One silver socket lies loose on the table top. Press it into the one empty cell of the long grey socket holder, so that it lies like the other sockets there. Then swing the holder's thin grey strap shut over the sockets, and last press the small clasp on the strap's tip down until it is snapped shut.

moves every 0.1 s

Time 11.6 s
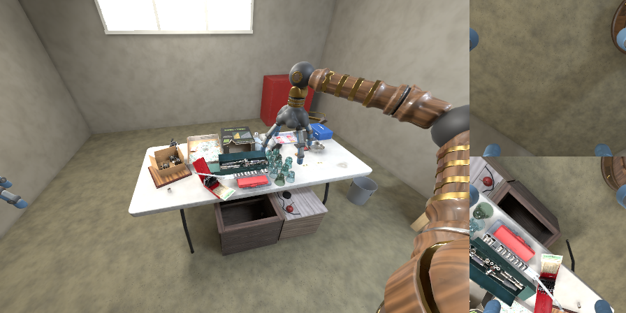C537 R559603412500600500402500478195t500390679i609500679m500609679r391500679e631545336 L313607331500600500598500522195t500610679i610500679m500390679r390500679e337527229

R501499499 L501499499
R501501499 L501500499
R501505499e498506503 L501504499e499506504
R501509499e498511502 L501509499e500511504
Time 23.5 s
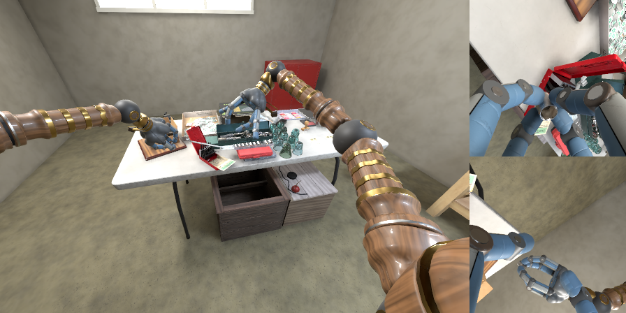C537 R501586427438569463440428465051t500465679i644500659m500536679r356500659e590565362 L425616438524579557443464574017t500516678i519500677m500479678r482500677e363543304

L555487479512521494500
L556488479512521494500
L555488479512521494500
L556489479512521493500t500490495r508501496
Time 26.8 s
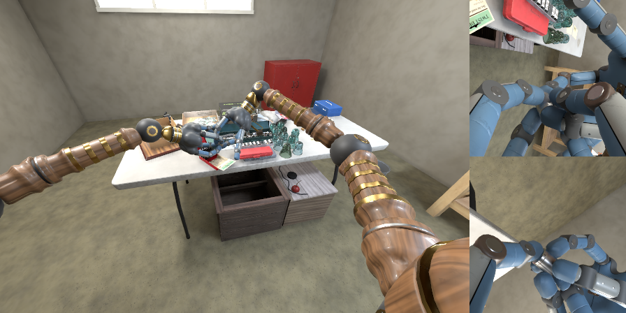C537 R486604418438569463440428464021t500478679i634500668m500519678r366500668e591577361 L483603417576546545491438578018t500517678i519500677m500479678r481500678e360576306

Lt500501500i501500500m500499500r499500500
Lt500502500i502500500m500498500r498500500
Lt500502500i502500500m500498500r498500500
Lt500508500i507500500m500494500r494500500
Lt500514500i513500501m500488500r488500501
Lt500514500i513500501m500488500r487500501
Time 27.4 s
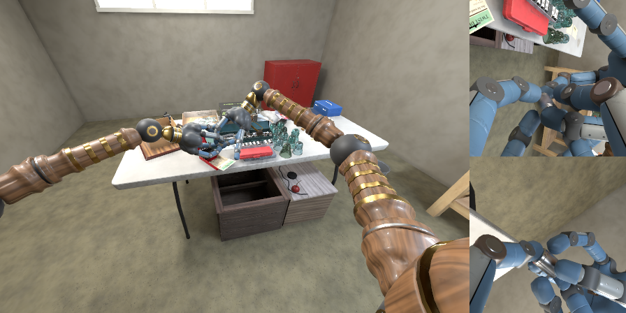C537 R486604418438569463440428464021t500478679i634500668m500520678r366500668e591577361 L483603417576546545491438578033t500525678i526500677m500473678r475500678e361576306

Li508500501m500492501r491500501
Lm500497501
Li501500501
Lr499500500
hold
L499498498
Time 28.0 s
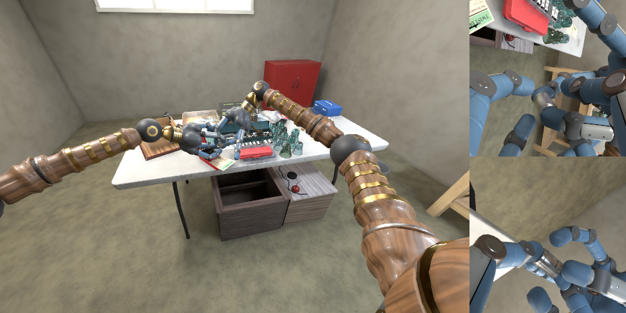C537 R486604418438569463440428465021t500478679i634500668m500520678r366500668e591577361 L483603417576546545491438578050t500534678i535500679m500465679r466500679e360576306

L492494494
R500500499 L483490489
R504505501 L473486486500500502500
R511511506501499500500 L464484486500499505500
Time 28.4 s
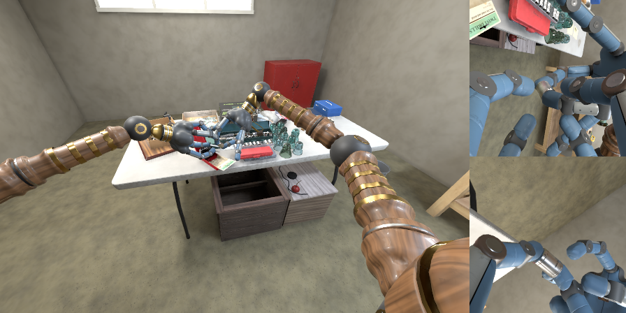C537 R487606419438569463440428464021t500478679i634500668m500520678r366500668e591577361 L474599413575547546492437578050t500534678i535500679m500465679r465500679e356575301

R520514515505495498500 L455488491500497511500
R526513524511490495500e482489506 L449494496499496517500
R530509534518484492500e473476508 L443498501498495521500
R534505541523479489500e465469509 L441499504498494524500
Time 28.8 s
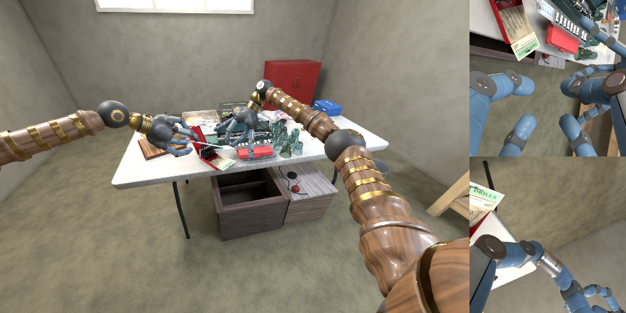C537 R500611432451581468444442440022t500478679i634500668m500520678r366500668e586573363 L450597412557565550503438578050t500534678i535500679m500465679r465500679e349558292

R536503544526477488500e467468507 L439499505499493525500
R536502544527476488500e473474504 L440500504499493525500
R537503544528476487500t500505498i503500497r496500497e483481502 L440501504498492525500
R537503544528476487500i503500498m501496498r497500498e493485500 L441500505498492525500e513465501
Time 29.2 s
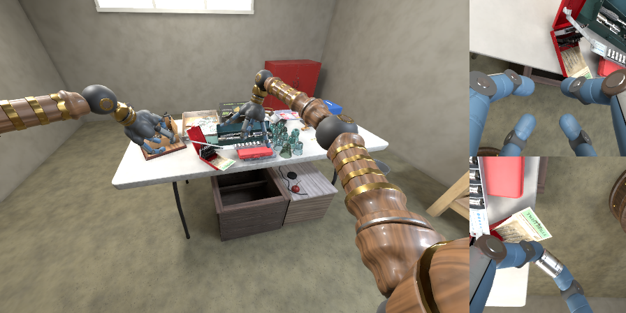C537 R517614452474596489466480408021t500479679i633500668m500520678r366500668e577562365 L422599414524582553517443580050t500534678i535500679m500465679r465500679e351538287

R538503544528476488500i502500498r498500498e504490498 L441501506499493526500e510484505
R538505544528477488500m501495498r499500499e513496497 L443502505499493525500e505503509
R537506543527478488500m500495498e518501496 L453501504499494520500e505504510
R535507541525479489500i503500498r504500502e520505496 L467501503499495515500
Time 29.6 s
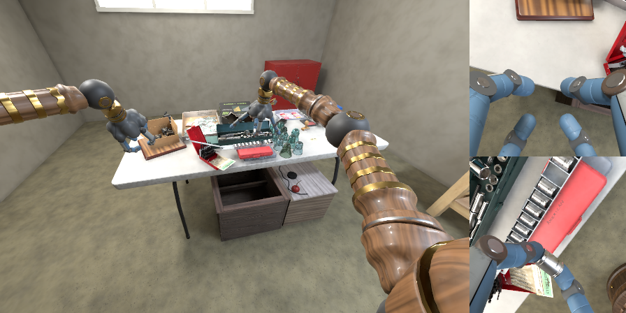C537 R534617473489597521501521402021t500479679i630500670m501520678r365500666e583559363 L399599417493585552527451583050t500534678i535500679m500465679r465500679e353534288

R531512536520483492500 L483500501
R526518531515488495500r505500503 L496499500500499503500
R520524525509494497500r506500503
R515527520505498498500 L500500499500500501500
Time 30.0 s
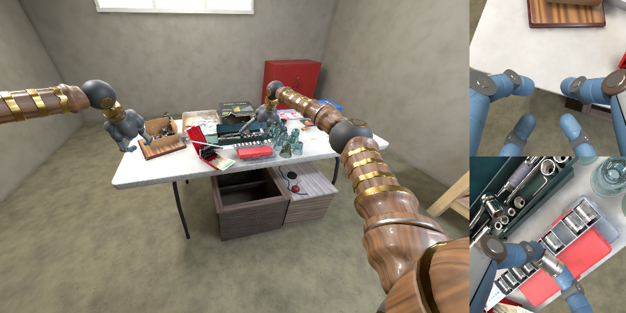C537 R544626486492593535517536408021t500479679i635500667m500520678r372500670e587565362 L396599417488585552528453584050t500534678i535500679m500465679r465500679e354532288

R510523515
R506516510 L500499499
R503508504501500500500
Rt500503498m499496498r499500500
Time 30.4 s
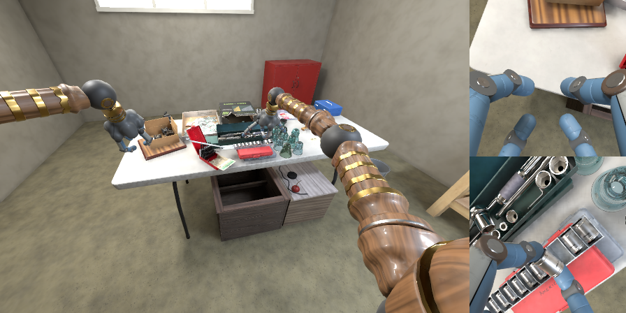C537 R547633490492593536518537409021t500479679i635500667m500520678r374500671e582569364 L396599417488585552528453584050t500534678i535500679m500465679r465500679e354531288

Rt500503499i501500499r497500499
R500498498i502500498r496500498
hold
Ri504500497r498500498
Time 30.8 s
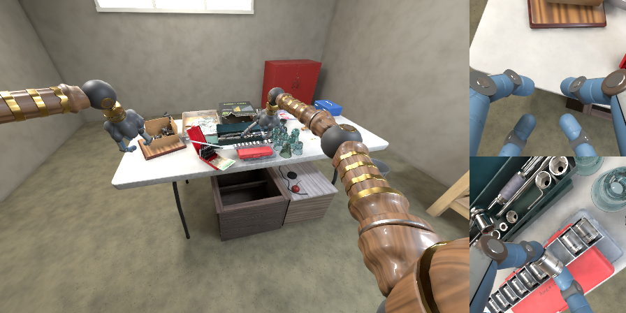C537 R547632490492593537518538409021t500479679i632500669m500520678r370500670e583570364 L396599417488585552528453584050t500534678i535500679m500465679r465500679e354531288

hold
R500498498
hold
hold
hold
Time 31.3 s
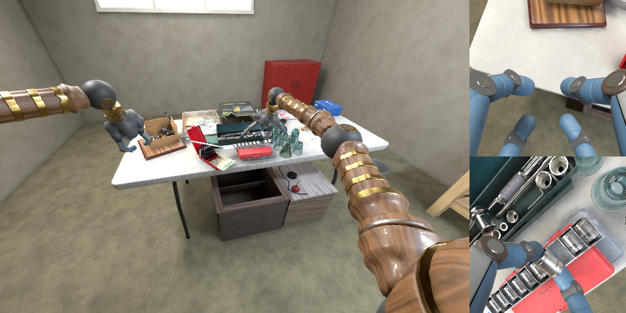C537 R547632490492593537518538409021t500479679i636500666m500520678r370500669e583570364 L396599417488585552528453584050t500534678i535500679m500465679r465500679e354531288

R500505498
R500511498
R500516498
R500516498
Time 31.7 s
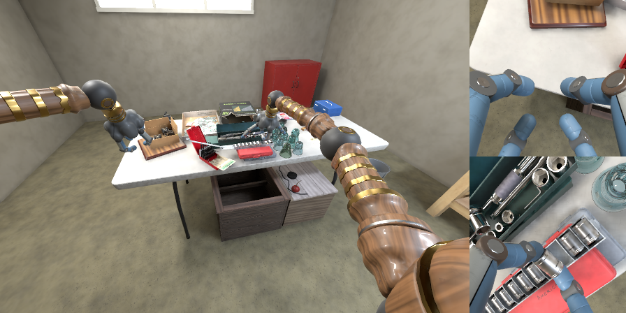C537 R547637490492593537518538409021t500479679i636500666m500520678r370500669e583572364 L396599417488585552528453584050t500534678i535500679m500465679r465500679e354531288

R500514498e491506502
R500510498
R500506498
R500504497
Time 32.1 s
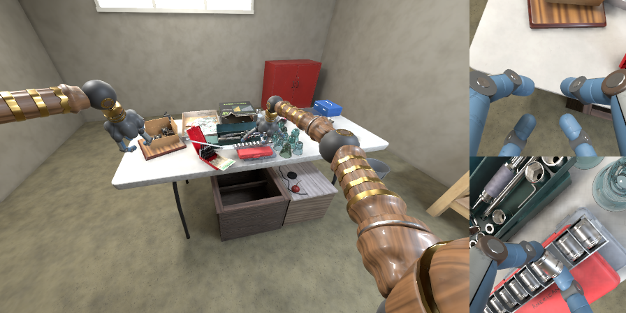C537 R547642490492593537518538409021t500479679i636500666m500520678r370500669e583574364 L396599417488585552528453584050t500534678i535500679m500465679r465500679e354531288

R500501498t500503498m501497499r499500500
hold
R500499498
hold
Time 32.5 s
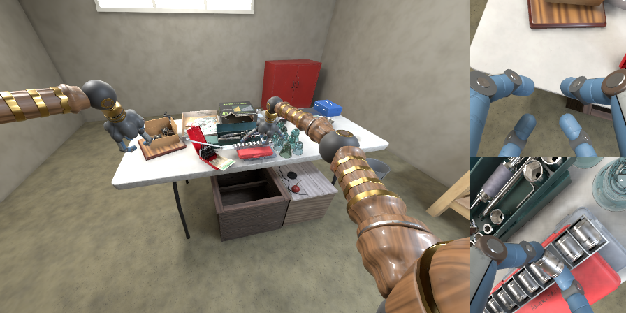C537 R547643490492593537518538409021t500479679i636500666m500520679r368500668e583574364 L396599417488585552528453584050t500534678i535500679m500465679r465500679e354531288

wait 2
Rt500501499i501500499m500498499
Rt500500501i501500500m500499500
Rt500499500m500501500
Rt500498500i501500499m500502500
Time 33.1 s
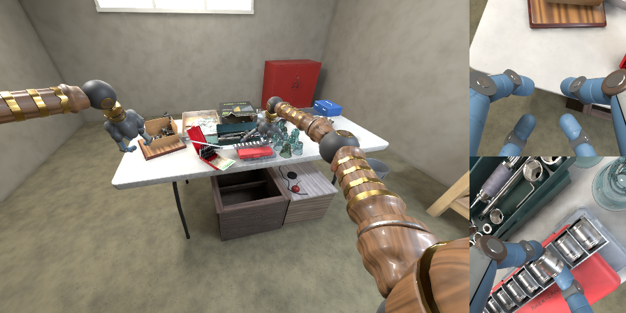C537 R547643490492593537518538409022t500478679i635500666m500520679r369500668e583574364 L396599417488585552528453584050t500534678i535500679m500465679r465500679e354532288

Rt500498499m500503500
Rt500497499m500504500
Rt500494500i504500497m500510501r494500496
Rt500494500i507500495m500512501r490500493
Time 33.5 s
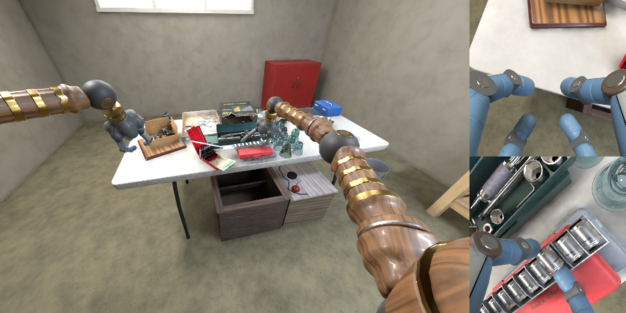C537 R547643490492593537518538409030t500473678i638500665m500523677r366500667e583574364 L396599417488585552528453584050t500534678i535500679m500465679r465500679e354532288

Ri508500494m500512501r489500492
Ri506500495m500512502r491500493
Rm499511503
R500499498i502500498r497500497
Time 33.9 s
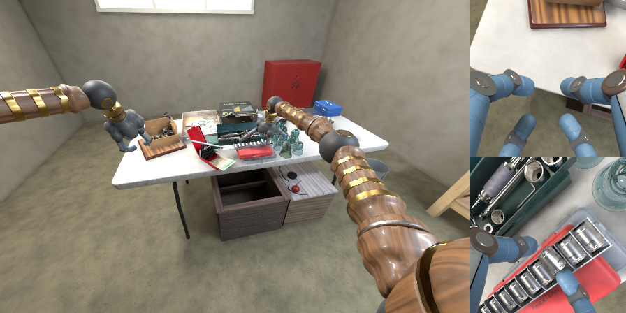C537 R547643490492593537518538409039t500470679i645500658m500529676r355500659e583574364 L396599417488585552528453584050t500534678i535500679m500465679r465500679e354532288

R500498498i501500499m499510504
R500498498r499500499
R500497497m500508504
R501495495
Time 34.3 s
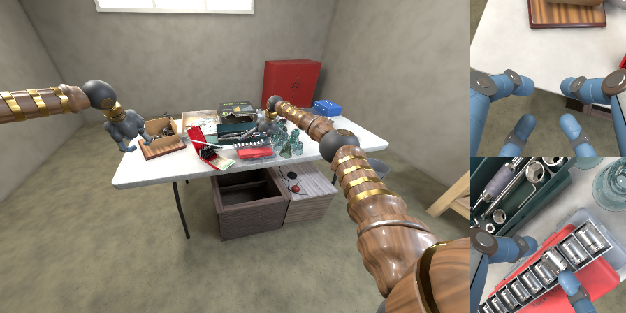C537 R546641490492593537518538409043t500470679i645500658m500533679r354500658e583574364 L396599417488585552528453584050t500534678i535500679m500465679r465500679e354532288

R502493492499500500500m500505503
R502492490498500500500
R502493488496500499500m500498500
R503495485493500499500m500494498
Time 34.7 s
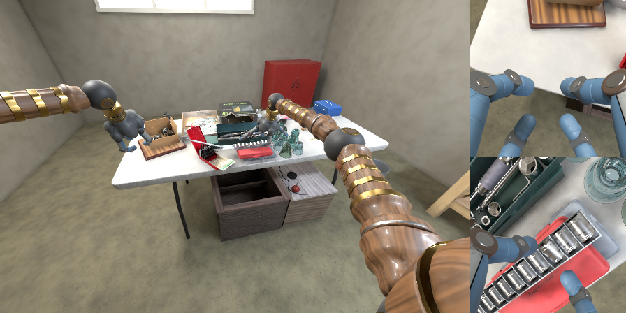C537 R547639486493594532518533407047t500470679i645500658m500536681r354500658e586572363 L396599417488585552528453584050t500534678i535500679m500465679r465500679e354531288

R502498485492500499500m500493498
R502499488493500498500
R501499491495500499500
hold
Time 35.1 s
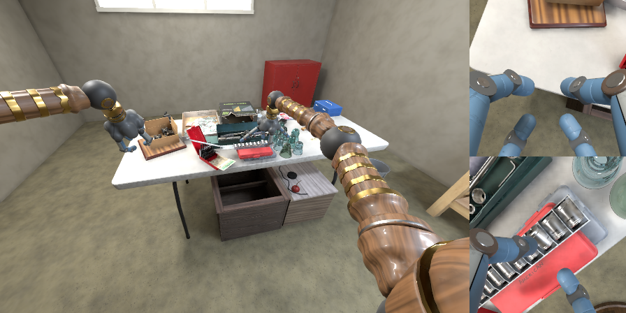C537 R548639481494597524519525405041t500470679i645500658m500530679r354500658e583571364 L396599417488585552528453584050t500534678i535500679m500465679r465500679e354531288

hold
hold
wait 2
R501499498
hold
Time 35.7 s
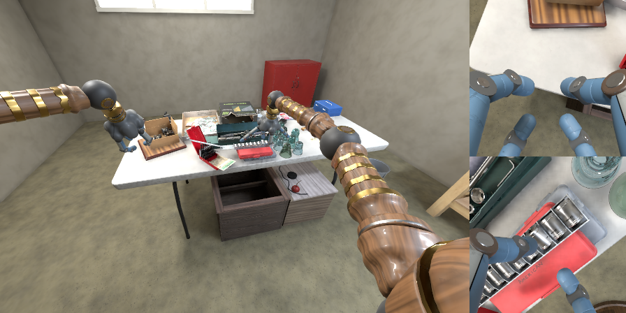C537 R548639481494597524519524405041t500470679i645500658m500530679r354500658e582571364 L396599417488585552528453584050t500534678i535500679m500465679r465500679e354531288

hold
hold
R499502503501500500500t500497500m500502499
R499504507502500500500
R499506507503500500500
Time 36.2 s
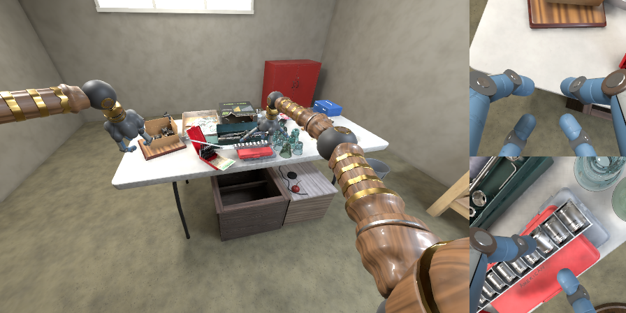C537 R548641483494597525519525405044t500468679i645500658m500531678r354500658e580572364 L396599417488585552528453584050t500534678i535500679m500465679r465500679e354532288

R500507505m500502500
R500507501
R499506497501500500500
R501503493
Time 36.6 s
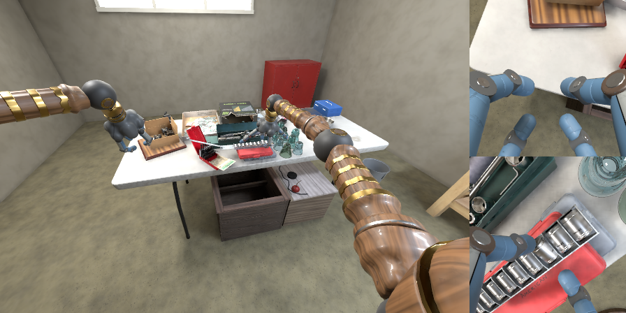C537 R548644485494596527519527406046t500467679i645500658m500533678r354500658e579574364 L396599417488585552528453584050t500534678i535500679m500465679r465500679e354531288

R502500492
R502499493t500501500
R501499495
R500499497
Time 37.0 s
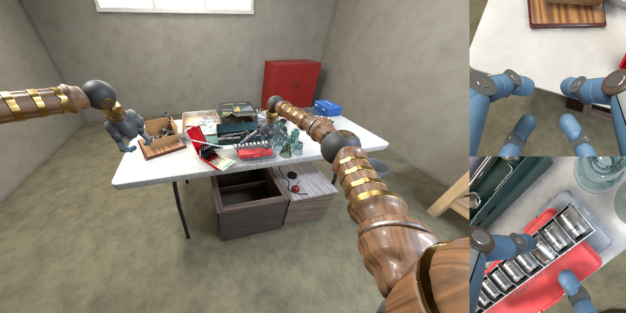C537 R548644483494596527519528406047t500466679i645500658m500533679r354500658e584574363 L396599417488585552528453584050t500534678i535500679m500465679r465500679e354531288

Rt500502500
hold
Rt500502499
Rt500503499
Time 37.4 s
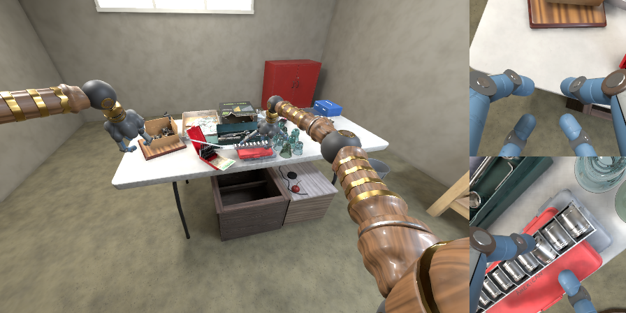C537 R548644483494596527519528406047t500466679i645500658m500533679r354500658e584574363 L396599417488585552528453584050t500534678i535500679m500465679r465500679e354532288

hold
R500496498
R501493497
R502492492498500500500
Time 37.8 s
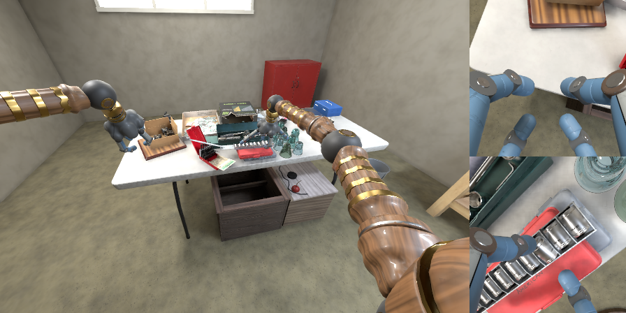C537 R548643483494596527519528406045t500469679i645500658m500533679r354500658e584574363 L396599417488585552528453584050t500534678i535500679m500465679r465500679e354531288

R502495488496500500500t500499500e493494503
R501500489496500499500e491497502 Le501505504
R501502493 L500499499
R500506496499500500500
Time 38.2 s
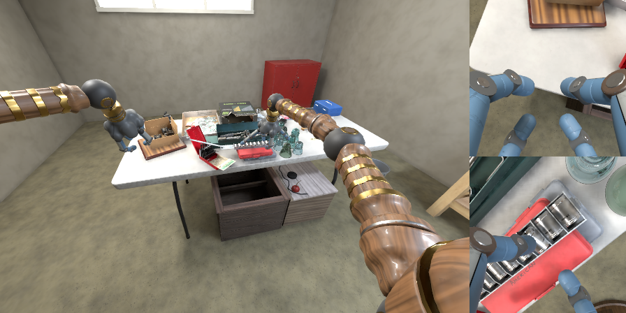C537 R549643479495597523519523405045t500468679i645500658m500533679r354500658e586572363 L396599417488585552528453584050t500534678i535500679m500465679r465500679e354532288

R500508498
R499510498
R500511498
R500510498t500500501
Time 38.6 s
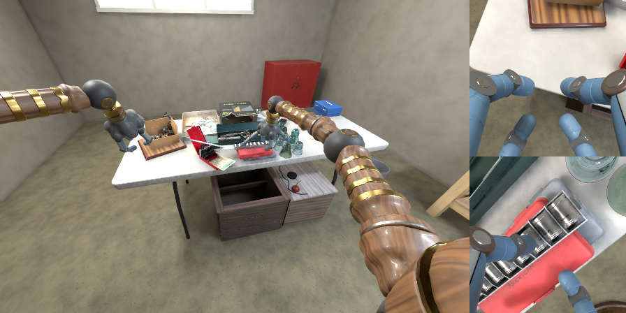C537 R549645479495597524519524405046t500468678i645500658m500533679r354500658e586573363 L396599417488585552528453584050t500534678i535500679m500465679r465500679e354532289

R500512498
Rt500499501
hold
hold
